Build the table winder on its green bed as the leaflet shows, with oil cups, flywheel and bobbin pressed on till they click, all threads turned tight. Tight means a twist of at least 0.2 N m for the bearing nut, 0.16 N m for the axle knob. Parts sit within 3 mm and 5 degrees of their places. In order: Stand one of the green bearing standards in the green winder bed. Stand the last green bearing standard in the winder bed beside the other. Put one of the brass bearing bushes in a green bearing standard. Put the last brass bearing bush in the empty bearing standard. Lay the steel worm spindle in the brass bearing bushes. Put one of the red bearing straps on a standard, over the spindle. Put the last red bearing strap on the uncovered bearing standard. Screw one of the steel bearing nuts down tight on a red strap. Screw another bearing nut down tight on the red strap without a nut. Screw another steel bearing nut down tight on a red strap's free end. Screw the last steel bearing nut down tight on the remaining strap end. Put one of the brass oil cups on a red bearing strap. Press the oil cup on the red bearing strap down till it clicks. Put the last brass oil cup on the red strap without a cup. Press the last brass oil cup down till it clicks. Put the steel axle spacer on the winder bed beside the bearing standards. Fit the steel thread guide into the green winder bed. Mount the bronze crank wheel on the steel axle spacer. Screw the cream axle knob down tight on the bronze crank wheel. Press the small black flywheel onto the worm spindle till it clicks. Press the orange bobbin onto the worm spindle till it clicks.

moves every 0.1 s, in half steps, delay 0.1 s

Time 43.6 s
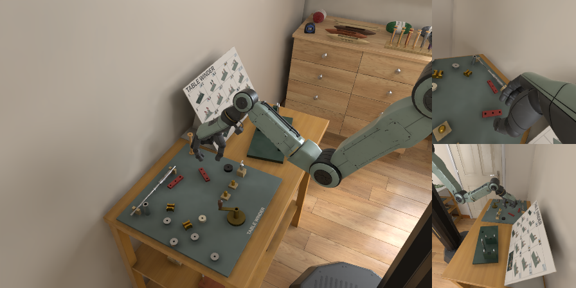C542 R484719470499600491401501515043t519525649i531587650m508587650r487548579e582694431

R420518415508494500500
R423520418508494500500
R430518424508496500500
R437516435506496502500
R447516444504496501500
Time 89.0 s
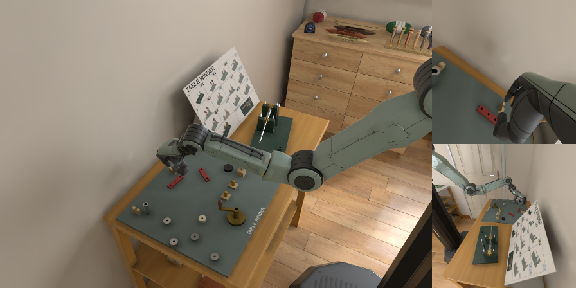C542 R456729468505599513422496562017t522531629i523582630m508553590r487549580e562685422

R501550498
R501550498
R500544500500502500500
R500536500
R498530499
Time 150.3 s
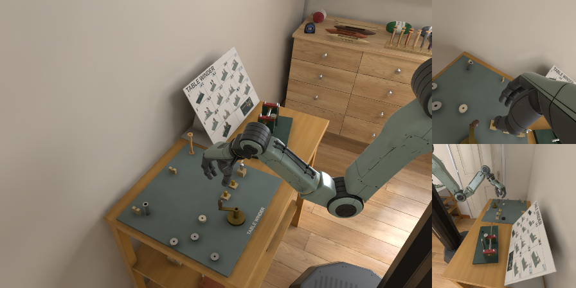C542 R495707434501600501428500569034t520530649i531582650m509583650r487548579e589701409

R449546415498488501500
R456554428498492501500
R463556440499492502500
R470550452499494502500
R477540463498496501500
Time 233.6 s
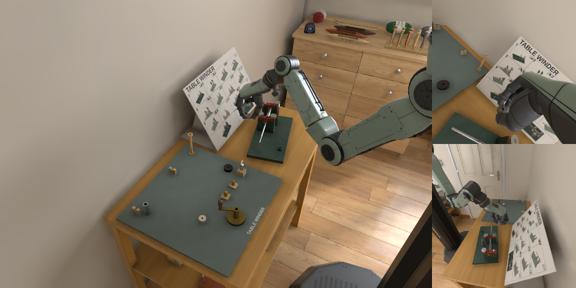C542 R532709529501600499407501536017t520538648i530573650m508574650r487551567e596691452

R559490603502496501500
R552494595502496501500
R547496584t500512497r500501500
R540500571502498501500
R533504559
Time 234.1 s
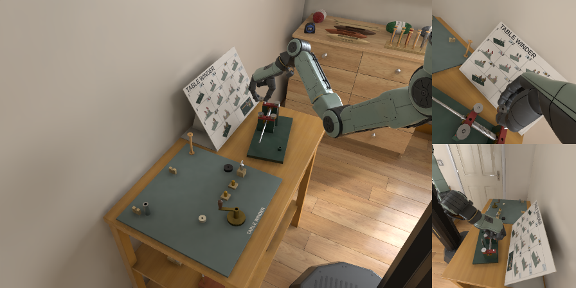C542 R546708555500600500405500532017t519538648i530573650m508574650r487552567e600678471

R523512544
R515520527502500499500
R507518512
R501508504
R500500500500500500500
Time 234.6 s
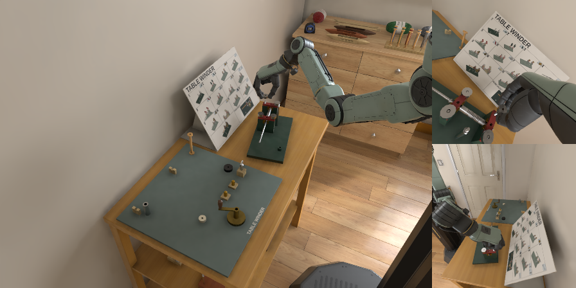C542 R551712564500600500405500531017t519537649i530573650m508574650r487552567e603672478

hold
hold
R501504498
R501508498
R501510498498500501500
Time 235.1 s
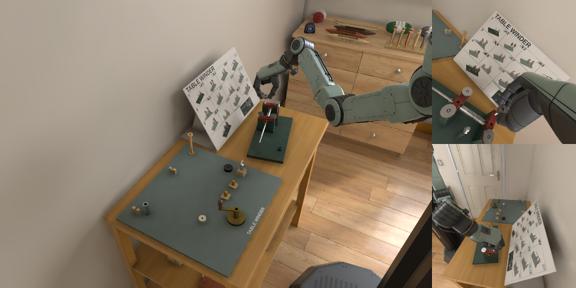C542 R552712564500600500405500531017t519537649i530573650m508574650r487552567e603672478

R501510498
R501508498
R501508498
R500508500
R500508500
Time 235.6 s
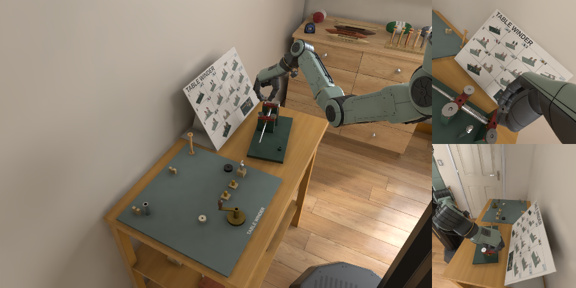C542 R552715564500600499405500531017t518538649i530573650m508574650r487552567e603673478

R500508500
R500506500
R501506498
R501506498
R500504500
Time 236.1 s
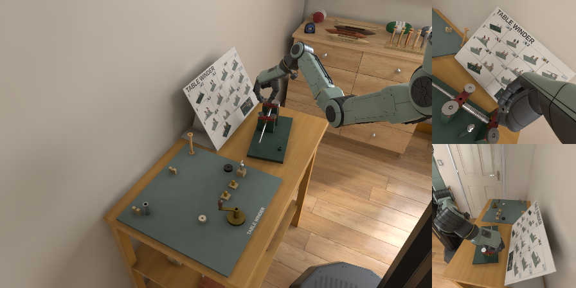C542 R552717564500600499405500531017t518538648i530573650m508574650r487552567e603673478

Rt503512497
hold
hold
R487500503501500498500t501506498i500498499m500496498
R475500501t499500500i499500500m500500501
R470500473502500501500t500501500i500502501m500502501
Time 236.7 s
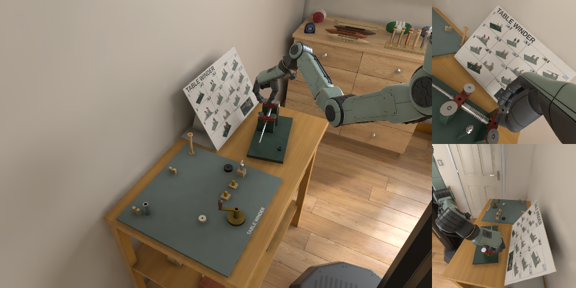C542 R550717564501600499405501531021t518532649i530571649m508572649r487552567e602672478

R472500444i500502501
R500502448
R534500476t501503500i500501500r500498504
R542500522r500499506
R533500561r500499506
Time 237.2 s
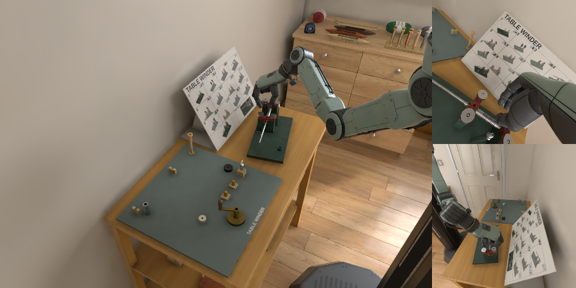C542 R552717557500600500405500530019t519537649i530574650m508577651r487551571e604679472

R526500580i501501500m500498499r500499506
R530502581m499490497r500498505
R507500558i499494498m500494497
R476498527i498492498m500499500
R459496482i499499499r500500501
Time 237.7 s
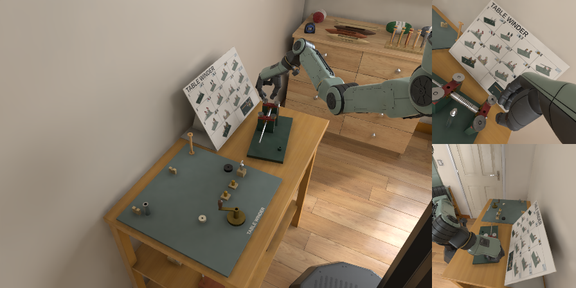C542 R554718573500600499405500531017t519538649i531574650m508573649r487549578e603663486

R464498444502500499500r500500501
R471502426i500501501m500501500r500500501
R474502420r500500501
R491502433t511509499
R523502463
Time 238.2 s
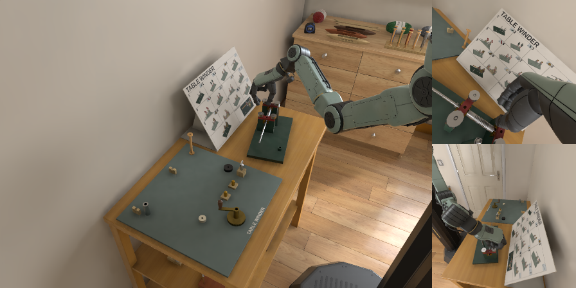C542 R548717557500600501405500531019t519537649i530575650m508575650r487549579e602679471

R539502509t501501500
R537502554t499500500
R529500574
R531502581t499500500m498492498
R513500564m499491497
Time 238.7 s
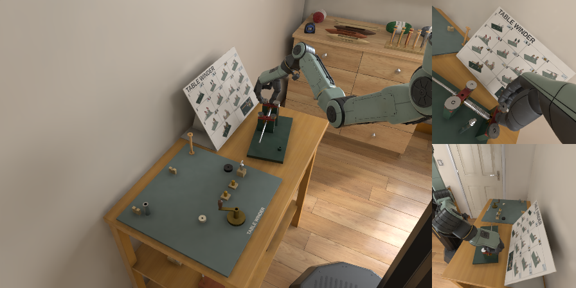C542 R555718568500600499405500530022t520538649i532582652m508576650r487549579e604669481

R483498539i499491497m500498499
R462498496i500497499
R461498454i501500500m500501501
R470502429i500501501
R476500423i500501500
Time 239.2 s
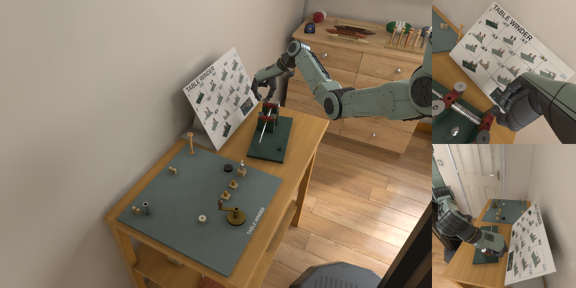C542 R549717566501600501405501531024t511532649i531574650m508575650r487549579e602672479

R485502427t510506500
R511502453t507510499
R535502493t501502499
R538502542
R532500571
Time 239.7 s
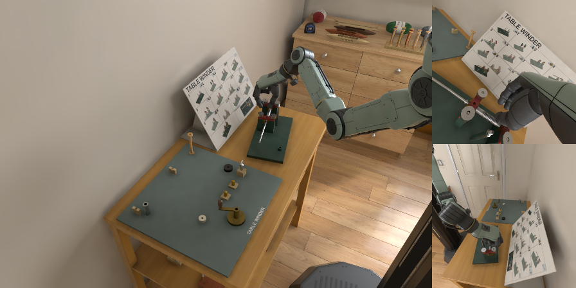C542 R552718558500600500405500530020t520538649i531575650m509579651r487549579e604678473

R531500583m499496498
R520502572m499490496
R493500548i498491498
R468498510m500499500
R462496467i500499500m500501501
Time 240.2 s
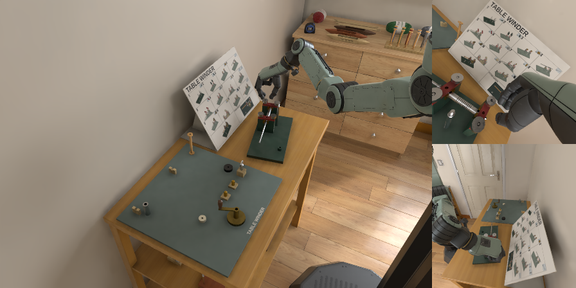C542 R553718573500600499405500530017t520538648i531574650m508574649r487549579e603664485

R466500435
R473502424
R480502424
R501500444t509510499
R531502479t502503500
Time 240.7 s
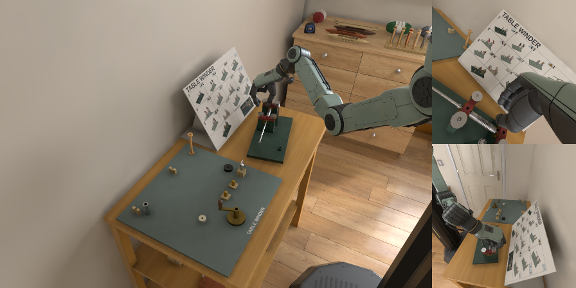C542 R547717557500600501405500531019t519536649i531574650m508575650r487549579e601678473

R540502530
R536500566t499499500
R530500581
R526502578t499500500m499490497
R503500557
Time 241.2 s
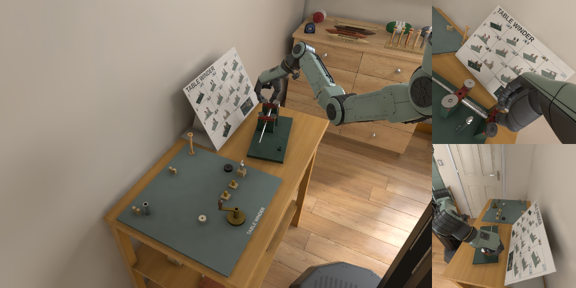C542 R555718570500600499405500530021t520537649i532580651m508575650r487549579e604668483

R474500528i498493498m500499499
R471498508i499499500m500501500
R484498500
Ri500501500
hold
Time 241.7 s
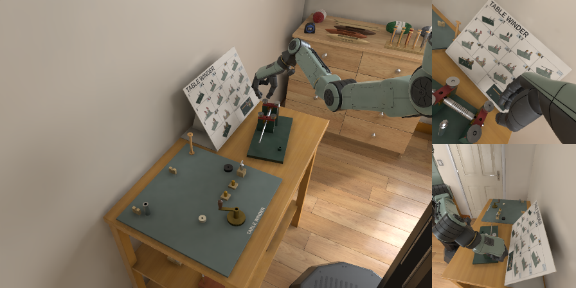C542 R551718574501600500405501531018t520538649i530574650m508575650r487549579e602662486

R501500496t500501500i500499500m500499500
R492500471t500504499i500498500
R482498443t500501500i501500500
R479500428i501500500
R476502421
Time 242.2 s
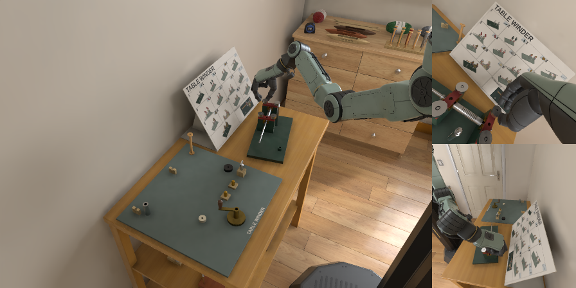C542 R550718567501600501405500531019t511535648i531574650m508574650r487549579e602670480

R491502433498500501500t511508499
R522500467t505506499
R537502516t501501500
R533502559t499500500
R527500576
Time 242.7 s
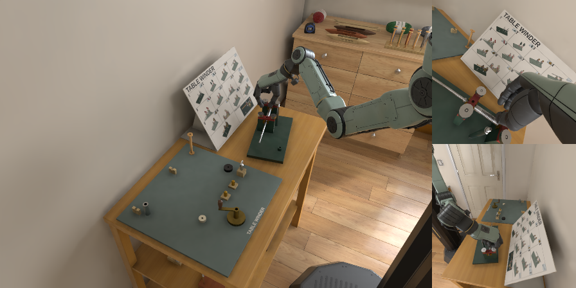C542 R552718558500600500405500530018t520539649i531574650m509578651r487549579e604679471

R531502581m498492498
R514500562i498495499m499492498
R486498536i497491498m500498500
R466498495i499498499
R463498452m500501500
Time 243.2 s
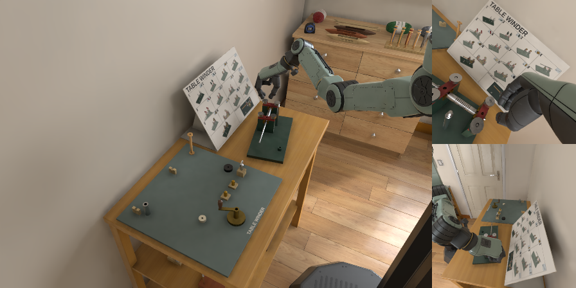C542 R552718573500600499405500531015t519539648i530573650m508573650r487549579e603664485

R470500429i501501500m500501500
R476500423
R485502427t510506500
R508502455t508510499
R532502496t502502500
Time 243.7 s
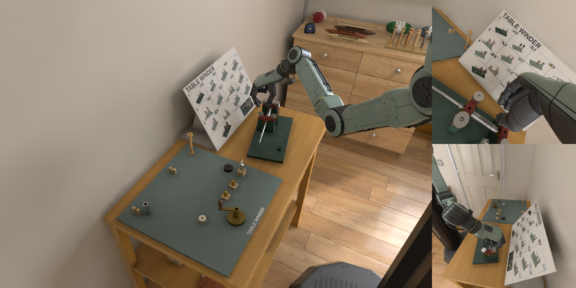C542 R548718556500600501405500531016t519538649i531573649m508573650r487549579e602678472

R538502544t499500500
R530500571
R531500581
R524502571m499490497
R499500548i497491499m500497499
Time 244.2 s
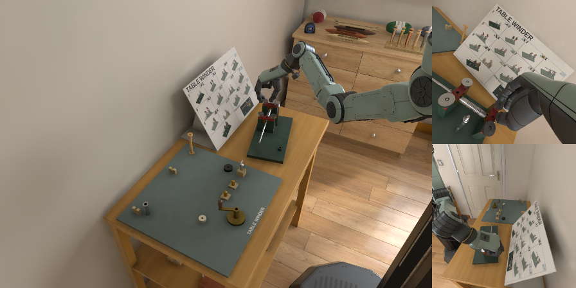C542 R555718571500600499405500530017t519539649i532577650m508574650r487549579e605667483

R472498513
R462498471i500499500m500501500
R467500439
R473500424
R478500421t507503500i500501500
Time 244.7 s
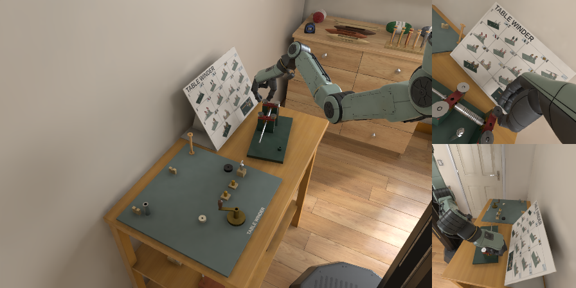C542 R550718566500600501405500531021t511533649i531573650m508574650r487549579e602670480

R496502441t511510499
R525502476t504505499
R537502525t500501500
R534500565
R528500578
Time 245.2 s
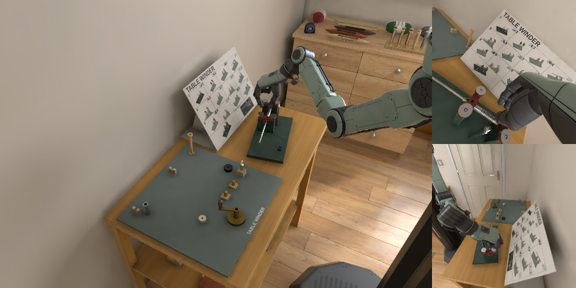C542 R552718561500600500405500530020t520539649i531574650m509582652r487549579e604676475

R531502577t499499500m498491497
R509500557i498493499m499495499
R480498528i498492498m500499500
R462498487i500498499
R464500449
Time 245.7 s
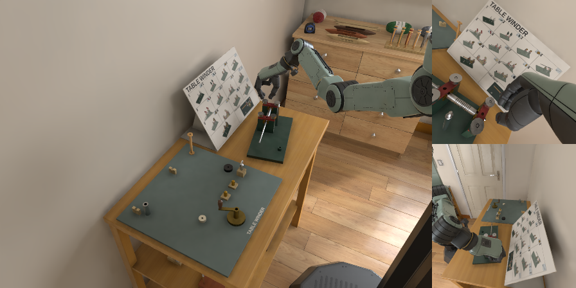C542 R552718572500600499405500531015t520538649i530572649m508573650r487549579e602665484

R472502428i500501500
R476500421
R489502428t510507500
R514500458t509510499
R532502505t502502499
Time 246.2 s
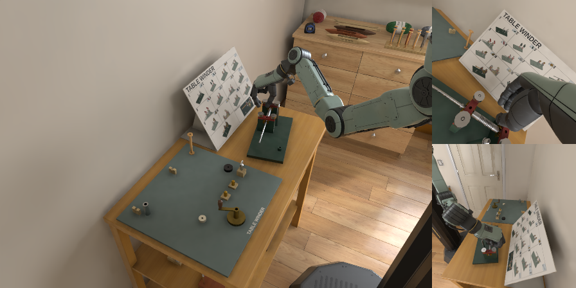C542 R549718555500600501405500531015t520539649i530573649m508573650r487549579e603680470

R536502551
R518500557t498499500
R500500539
R494502513m499491497
R498500501i500499500m500497499
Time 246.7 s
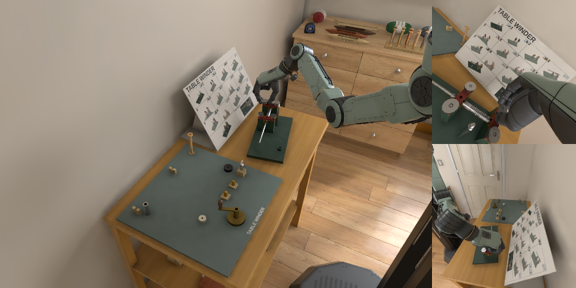C542 R552718564500600499405500531018t521537649i530574650m508575650r487549579e603673478

Rt499507498i500498499r500500499
R498500501t499509498i500497499m500498499r500500496
Rt499507498i500498499m500499499
Rt500514496i499494499m500495498r500500496
Rt501525491i498489497m499490496r500500497
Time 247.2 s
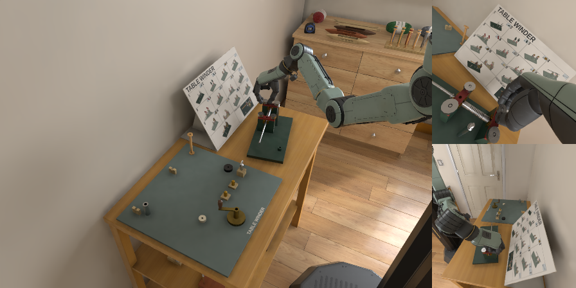C542 R552718564500600500405500531017t521538649i531574650m508575650r487549575e603673478

Rt503536484i497483494m499484493r500500497
Rt503539483i497482493m499484493r500501497
R500498500t503539483i497481493r500501497
R503498497r500501497
R501498496500508500500r500501497
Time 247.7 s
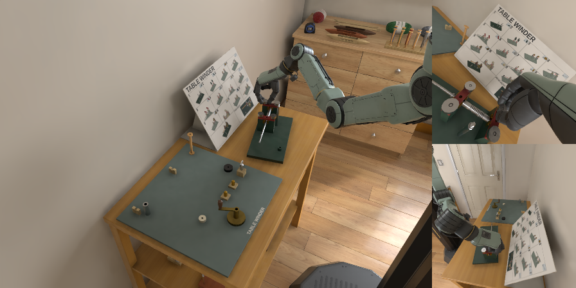C542 R552718564500600500405500531013t521541648i531573650m507573649r487550571e603673477

R501498496500524500500t502537483i496480492m500485493
R499498496500532500500
R499498496500536500500t504536483r500501499
R499498498500536500500
R499498498500536500500
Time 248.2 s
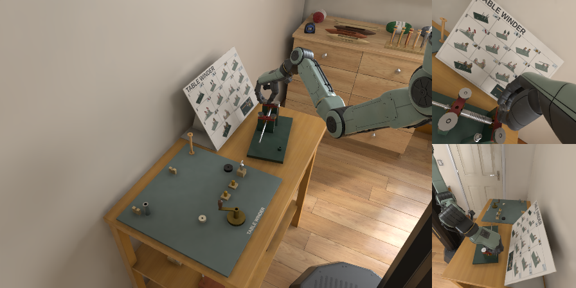C542 R552718564499600500418500557013t516542648i532572650m508575650r487551568e603680470

R499498498501536498500t508533485i496483493
R498498499501536498500t509526490i497487495m500486495r500501499
R498498499500536500500t511527489m500485494
R499498498500536500500t512531487i496485494m499484493
R499498498501536498500t513535484i496483493m499481492
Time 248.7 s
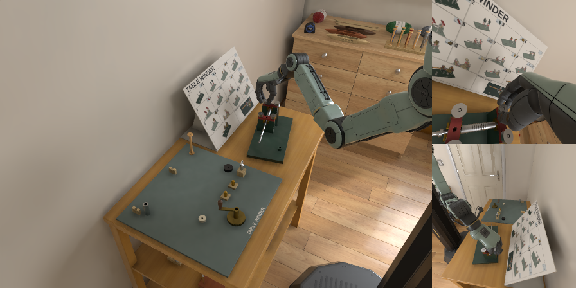C542 R552718563499600500442500582013t514542648i532572649m508576650r487552567e601685463

R499498498501536498500t513536483i496482492r500499501
R498498499500538500500
R498498499500536500500t514536483m498480491
R499498498501526498500
R499498498501512498500
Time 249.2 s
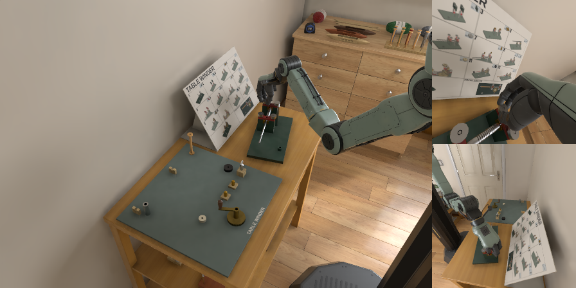C542 R551718563500600501469499595012t514543647i532571649m508576650r487551568e598687460

R500498500t516536483i495482493
hold
hold
Rt517536483i496481492
hold
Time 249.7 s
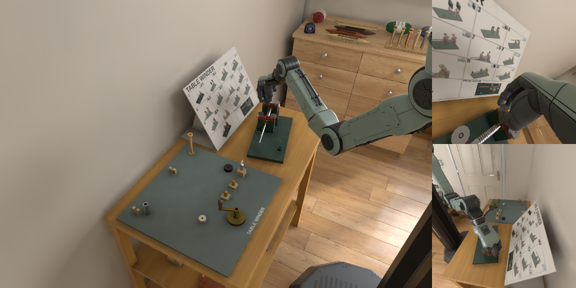C542 R551718563500600501471499596012t514542647i531572649m507576650r487551568e597687460

R501496498
hold
hold
R500496500t512527489i497486494m500486494
R501496504t504508498i499496499m500496499
R500494506t500499500i500501500m500501500
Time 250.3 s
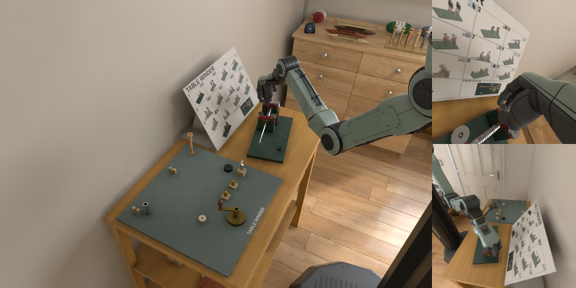C542 R551718563500600500471500596013t516541648i532572649m507576650r487551568e597686460

hold
R500496506i500501500m500501500
R501496504t501502499i500501500m500502500
R499490502t501500499i500503500m500504500
R499482502t502495499i499508500m500506500r500498504
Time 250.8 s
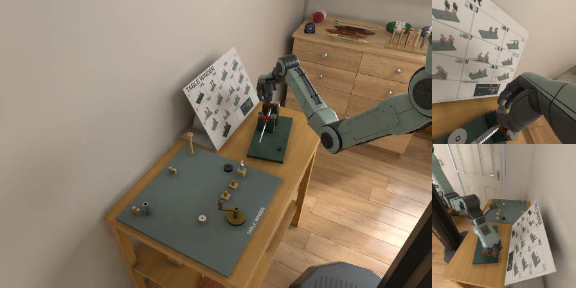C542 R551717564500600501472499596021t515537648i532575649m507579650r487551568e597686461

R500474500t504491500i499510500m501507499r500499506
R500468500i499506501m501504500r500499506
R500468500t502496501m501501500r500499507
R500472500m501499500
R501484498r500499504
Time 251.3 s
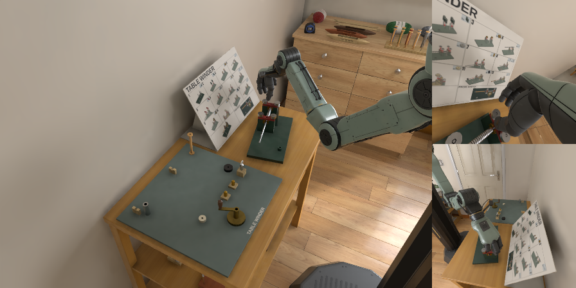C542 R551710564500600501472499596037t519528648i531583650m508585650r487549577e596684463

R500494500t500501500
hold
Rr500500501
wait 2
Rt500499500i499502500m500499499
Rt500490502i498512502m499489493
Rt500476502i496527502m498477475
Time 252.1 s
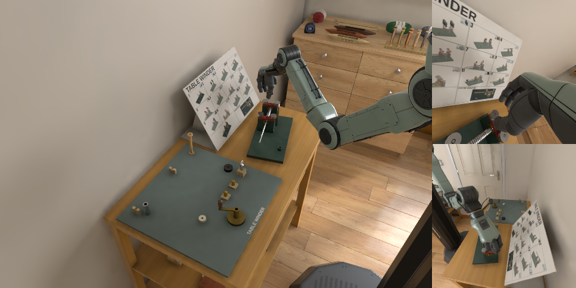C542 R551708564500600501472499596036t519528649i530585651m508583649r487548580e596684463

Rt500467500i493531499m499472454
Rt500470497i493527496m501483454
Rt500481497i493515496m501494474
Rm501498490
Rm500500494
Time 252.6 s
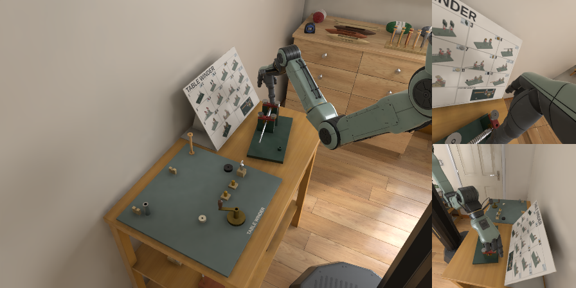C542 R551708564500600501472499596081t519488648i520624649m508552594r487548580e596684463

hold
hold
R493494481t500506501i500498501
R484490460500498500500t500510501i500494501
R477488442500494500500t500511501i500491501
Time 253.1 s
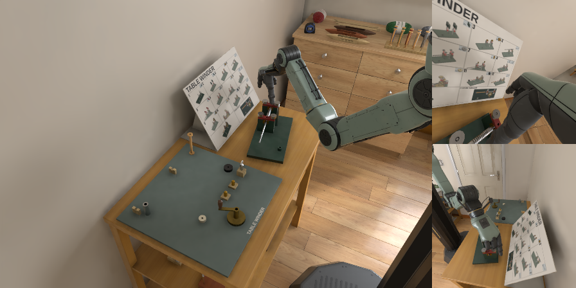C542 R550707562500600501472499596077t519491648i519622649m508553590r487548580e596684463

R471488426500492500500t500511500i500490500
R465492409500490500500t500510500i500491500
R458498395500486500500t500510500i500491500
R456504388498484499500t500510500i500490500
R455512386498484501500t500511500i500489500
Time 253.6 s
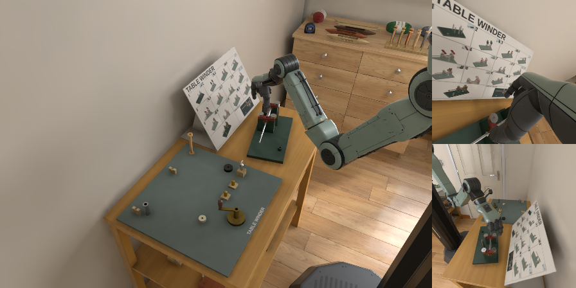C542 R540705535500600502461498592049t519510649i520603650m508553590r487548580e595694446

R455516386499482502500t500510500i500489500
R457518386500480500500t500510500i500490500
R456520388498482499500t500509500i500490500
R454520388498482501500t500509500i500489500
R455520386499482502500t500509500i500489500
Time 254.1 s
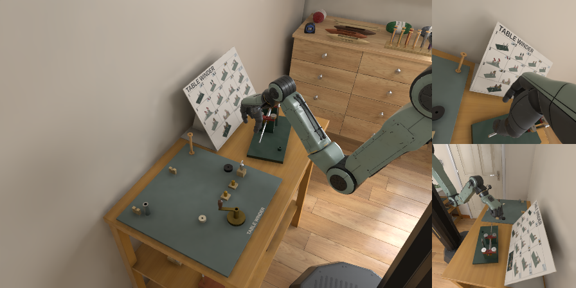C542 R529710506499600503447497585028t519524649i520588650m508553589r487548580e598700431

R455520386500482500500t500504500i500494500
R457524393498482499500t500503500i500496500
R459530400498484501500i500496499
R466534412498488501500t501508498i502491498m500500498r500500498
R471532424499490502500t500503500i500500499m500500501r500499500
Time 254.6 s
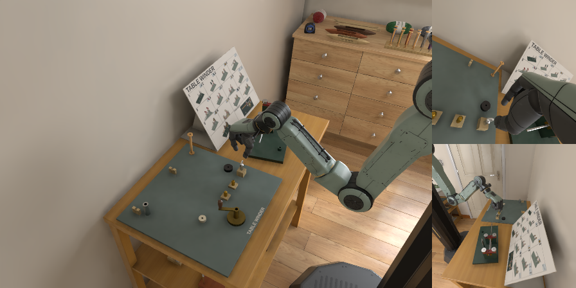C542 R516718475498600503434496575013t520532648i521576649m508553589r487549579e604704415

R474530435499492502500i500503500m500500501r500500501
R480528447498494501500i499504501r500500501
R483522462498496501500
R489516474500496500500
R496510484
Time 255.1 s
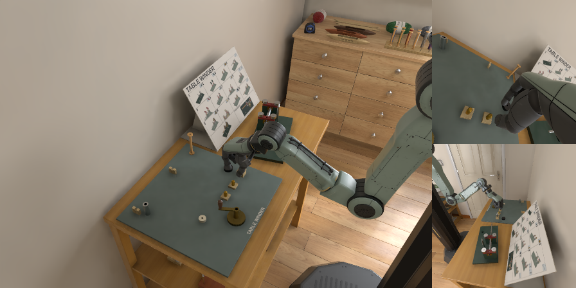C542 R511724461498600503430496571014t519533649i521579650m508553590r487548580e608705410

hold
hold
hold
hold
hold
R499512502
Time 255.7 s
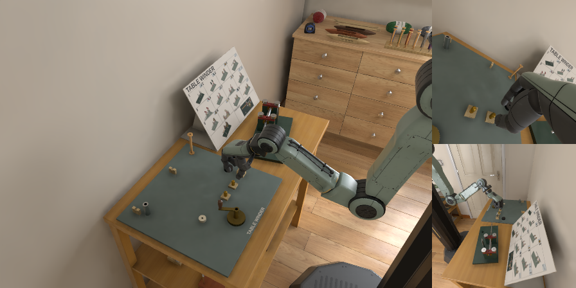C542 R511725461497600503430496571014t519533649i521579650m508553590r487548580e608705410

R499526502499500502500
R499534502
R500536500
R500534500
R500530500
